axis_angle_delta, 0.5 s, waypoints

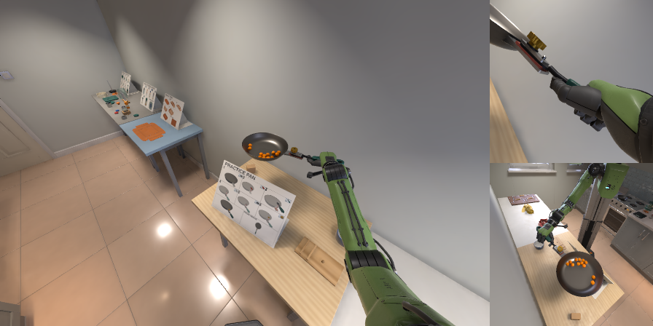R 681 -439 316, 40 -30 -87, 84 -26 48, 0, tips 78 74 75, 19 43 64, 5 40 64, -10 36 57. Base. Head -6 41. Camera 137 -10 850, 75 -7 -66, -10 -100 0

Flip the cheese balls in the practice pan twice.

position: -2.6 -8.0 -1.0; rotation: 0.02 -0.07 -1.00 6.9; thumb: -0.7 1.2 -1.2; index: 0.1 0.1 -0.1; middle: 0.0 0.1 -0.1; ring: 0.0 0.2 -0.3
base: 0.0 0.0 0.0
